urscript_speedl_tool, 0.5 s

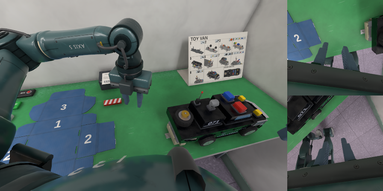R 328 237 110, 0 100 1, 97 0 -24, 31. L -35 298 260, 0 100 0, 96 0 -28, 35. Base. Head 16 46. Camera 513, 0 72 70, 100 0 0

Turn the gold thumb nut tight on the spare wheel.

speedl(in_tool([0.000, 0.000, 0.000, 0.00, 0.00, 0.00]), a=5) # right
rq_move(184) # right
speedl(in_tool([-0.004, -0.016, -0.001, 0.00, 0.00, 0.00]), a=5) # left
rq_move(173) # left
set_base([0.000, 0.000, 0.000])
set_head([0.00, 0.00])
